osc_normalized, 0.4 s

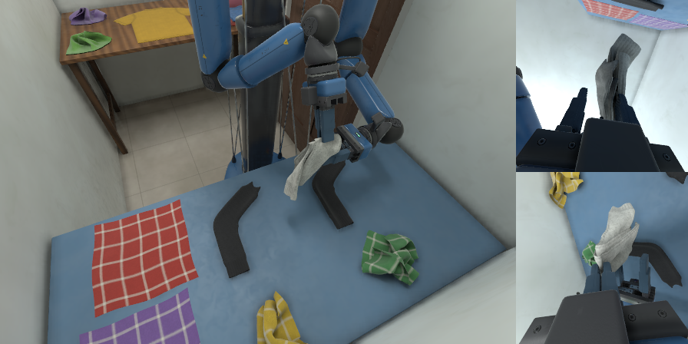R 395 -63 1034, 53 -4 -85, -85 -1 -53, 6. L 381 -48 957, 0 -100 0, 100 0 0, 46. Base. Camera 718 -380 1444, -55 25 -79, 39 92 2

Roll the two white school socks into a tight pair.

[0.000, 0.000, 0.000, 0.000, 0.000, 0.000, 0.85, -0.015, -0.063, -0.012, 0.000, 0.000, 0.000, 0.02, 0.000, 0.000, 0.000]
